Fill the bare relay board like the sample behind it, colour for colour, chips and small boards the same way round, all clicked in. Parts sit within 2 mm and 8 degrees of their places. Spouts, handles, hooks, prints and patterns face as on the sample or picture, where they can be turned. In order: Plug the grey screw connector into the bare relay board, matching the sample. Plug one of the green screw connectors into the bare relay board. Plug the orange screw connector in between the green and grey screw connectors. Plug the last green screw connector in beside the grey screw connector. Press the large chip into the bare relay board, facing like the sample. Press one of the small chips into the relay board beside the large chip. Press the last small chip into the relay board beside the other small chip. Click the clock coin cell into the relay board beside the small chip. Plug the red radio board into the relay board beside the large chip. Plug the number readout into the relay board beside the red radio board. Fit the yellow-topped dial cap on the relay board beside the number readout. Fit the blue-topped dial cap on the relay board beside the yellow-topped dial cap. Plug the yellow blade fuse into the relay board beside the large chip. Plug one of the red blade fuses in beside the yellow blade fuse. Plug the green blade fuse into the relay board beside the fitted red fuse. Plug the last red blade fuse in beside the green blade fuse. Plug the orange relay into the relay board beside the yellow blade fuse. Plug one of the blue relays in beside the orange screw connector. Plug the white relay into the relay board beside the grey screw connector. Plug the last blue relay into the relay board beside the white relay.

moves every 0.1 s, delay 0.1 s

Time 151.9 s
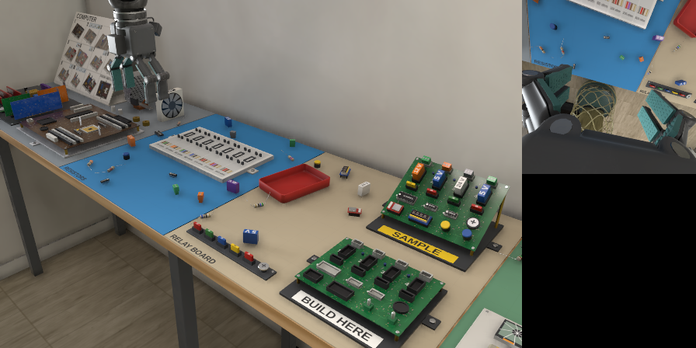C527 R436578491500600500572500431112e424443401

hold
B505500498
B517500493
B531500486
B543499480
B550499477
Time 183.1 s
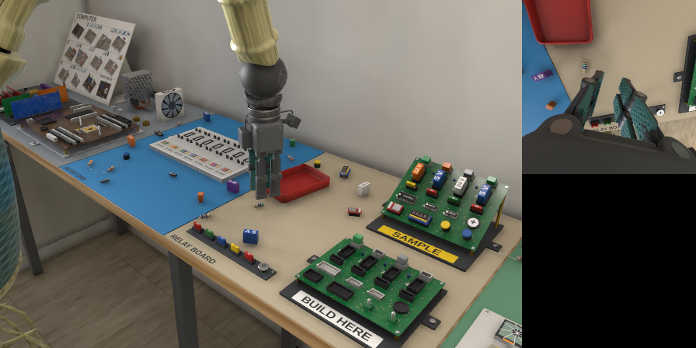C527 R494618467501600500520500402029e466453420

R453506528500515501500e469500532
R454507528500515501500
R459509525501513501500
R466510521501510500500
R477511514501507500500
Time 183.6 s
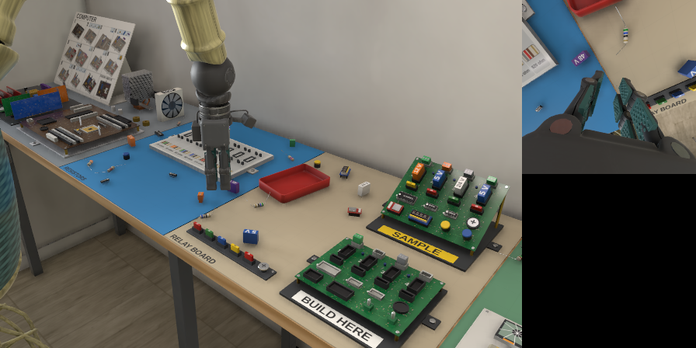C527 R474622479501600500498500400029e448455438

R487509508500504501500
R495506503500502501500
R499503500
R500501500
hold
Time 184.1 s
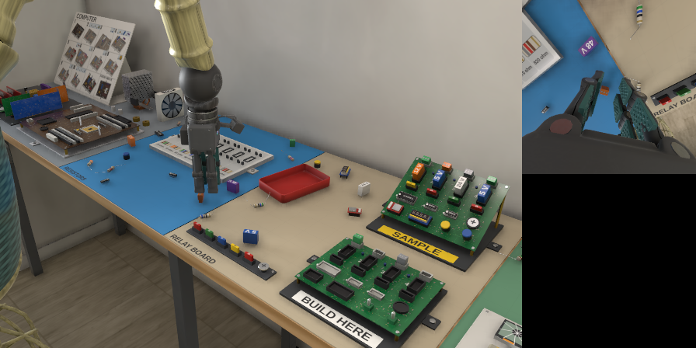C527 R470625481500600500493500400029e447457442

hold
hold
hold
R499501500
R499504501
R499508502500501500500
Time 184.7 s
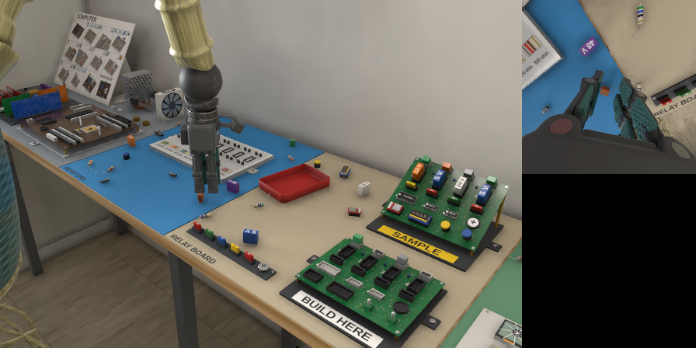C527 R470626482500600500493500400029e447458443

R498511502
R498511502
R499510501
R500507500
R500503500
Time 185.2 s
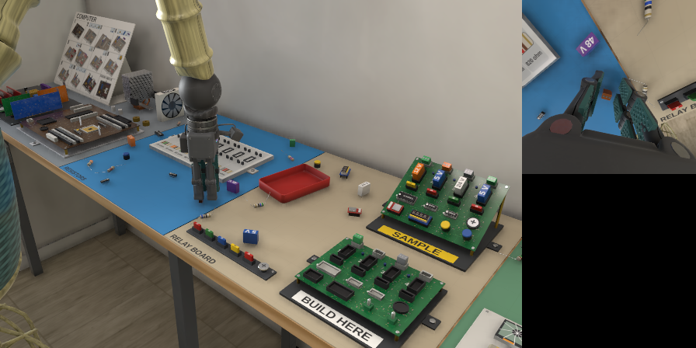C527 R470631482500600500492500400029e448462447

hold
R499500500500501500479
hold
hold
hold
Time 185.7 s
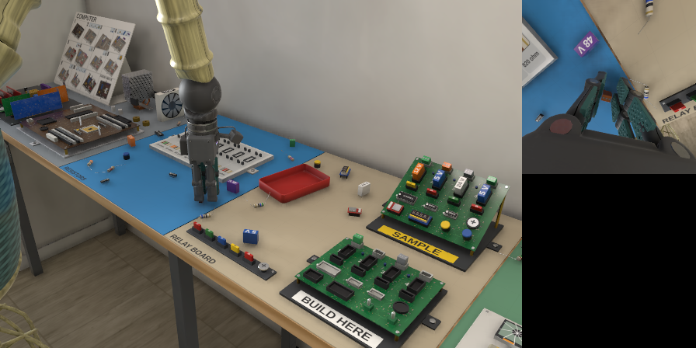C527 R469632482500600500492500400015e448462447

hold
hold
R500498500
R500495500
R501489500
R502483499500499500500
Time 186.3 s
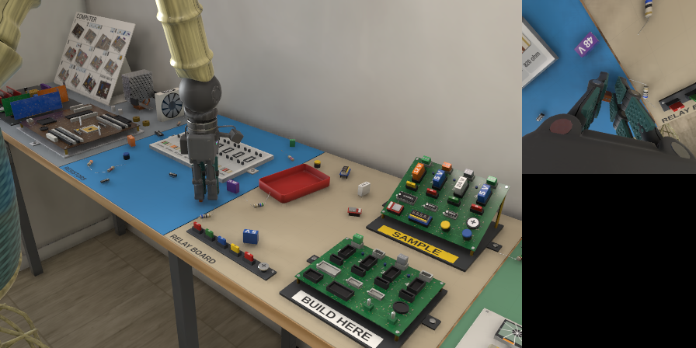C527 R470631482500600500492500400014e447460445

R507477495500497500500
R514475491500496500500
R525478485500493500500
R534483478500490500500
R541488473500488500500e533494463
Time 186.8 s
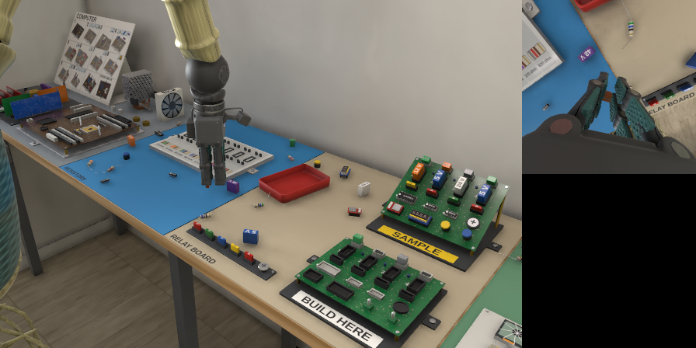C527 R478619477500600500501500400014e452452431

R545491471500487500500
R547494470500487500500
R547495470499486499500
R547495470499486499500
R547495470499486499500
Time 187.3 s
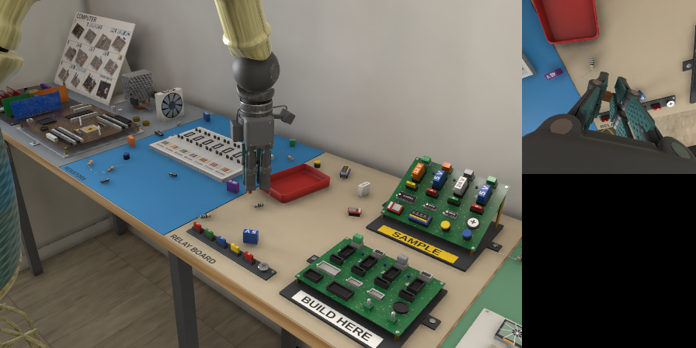C527 R503615461500600501526501403014e472453409

R548496470500486499500
R547497470500487499500e529509459
R547497470499487499500
R547498470499486499500
R547501471500486499500
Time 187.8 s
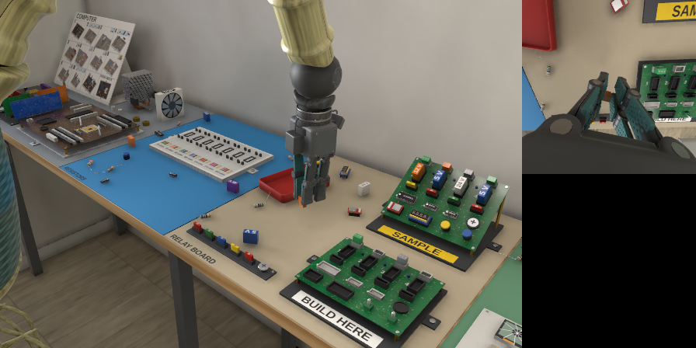C527 R529613443500600500550500414014e487458386

R546504471500487500500
R544507472500488500500e525521466
R539509476500489499500e522521471
R529512482500491499500e517519482
R519514488499494499500e513516492
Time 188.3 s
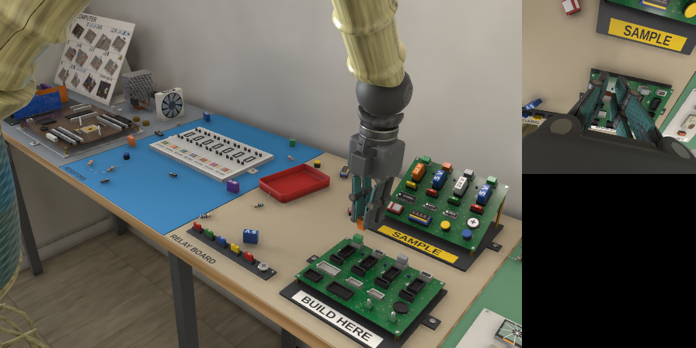C527 R553618427499600501570501429014e500470369

R510513494499496499500e509511499
R504511498
R501507500
hold
R499500501
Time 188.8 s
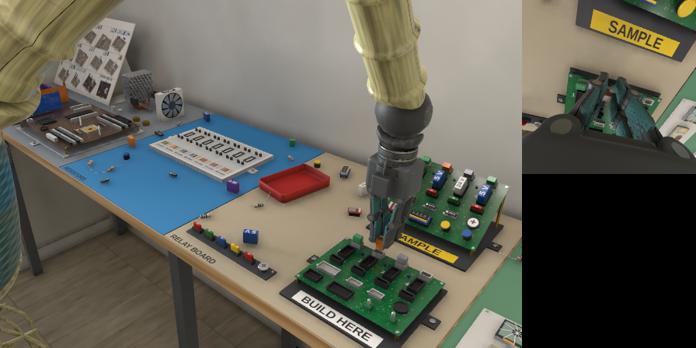C527 R556623426500600500572500431014e503473369

hold
hold
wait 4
R499502500
R499504500
R499504500
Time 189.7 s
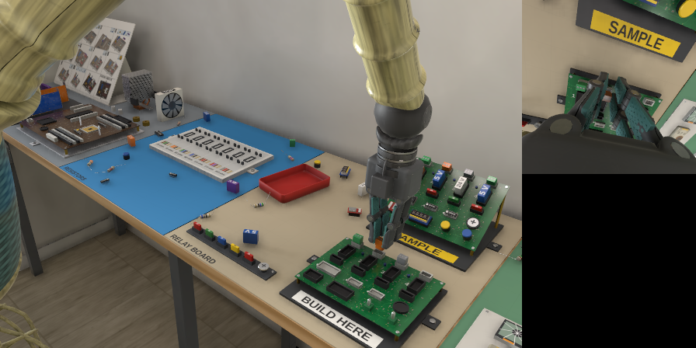C527 R556623426500600500572500431014e504474369

R499503500
R499503500
R500503500
hold
R500501499
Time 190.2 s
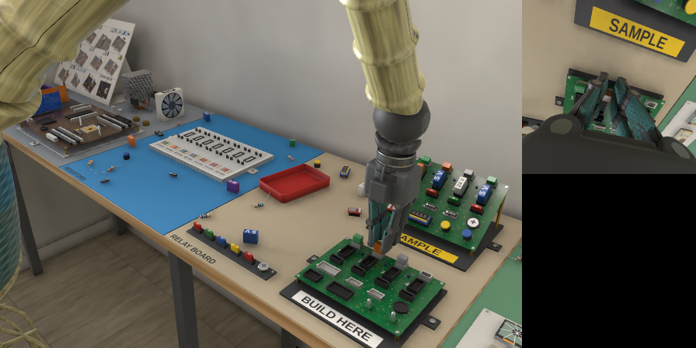C527 R556626426500600500572500431014e504475370

R500500500
R501500502
R500500502
R498501502
R498502501501498499500
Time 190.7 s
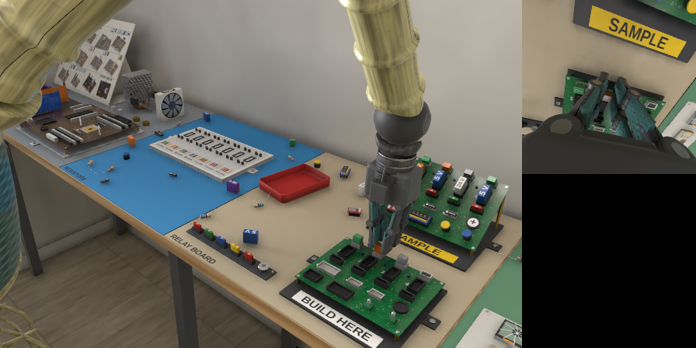C527 R556626426500600500572500431014e505475371

R499502500501497500500
R500502500
R500502500500499500500
hold
hold
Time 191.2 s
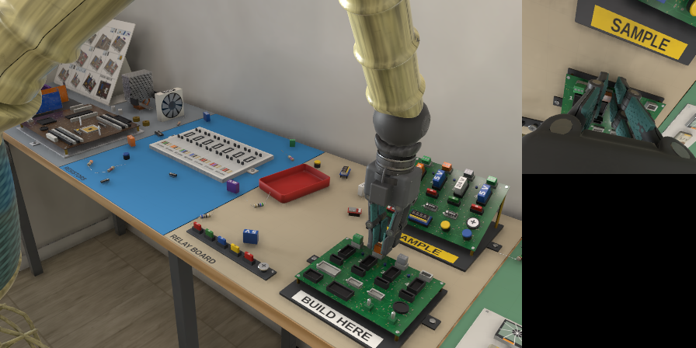C527 R556626426500600500575500433014e505475370

R500509501500502500500
R500516500500504500500
R500518500
hold
R500511500
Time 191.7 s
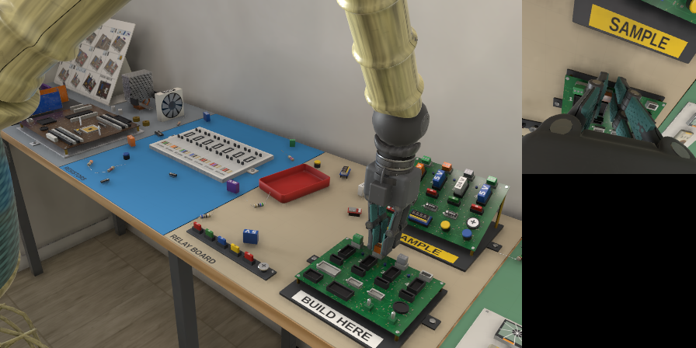C527 R556627426500600499573499431015e505476372

R500504500
R500501500
R500499500
R500498501
R500498501501501500500
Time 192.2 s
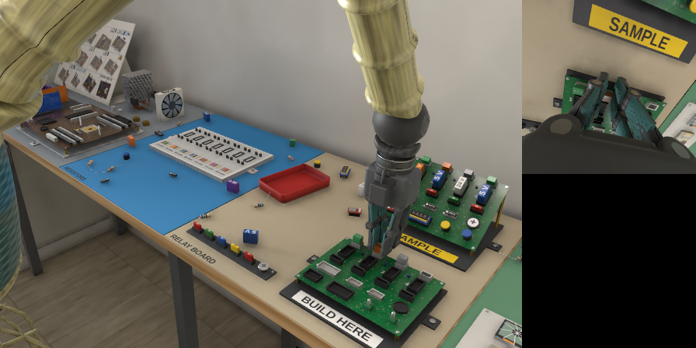C527 R556627426500600499573500431014e505475372

hold
hold
R500498501500501500514
hold
R499499500
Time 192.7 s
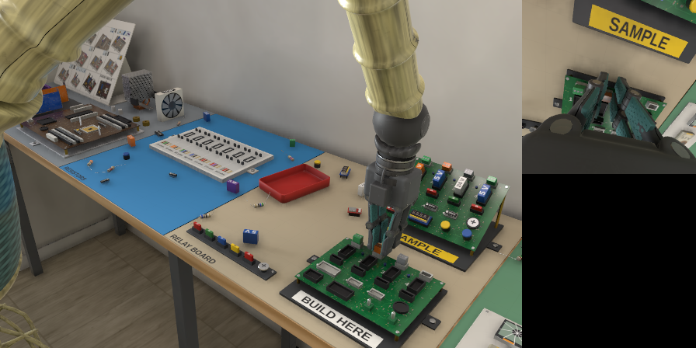C527 R556626426500600500572500431029e505475371

hold
R500499500
R500497500
R499493501
R498486502
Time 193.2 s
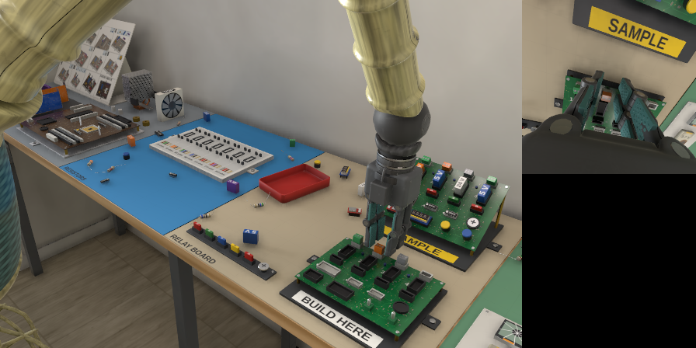C527 R556625426500600500572500431029e504474371

R497481507500501500500e493491495
R495479516500503500500
R492482528500505500496
R489489540500507500500
R486495548500509500500
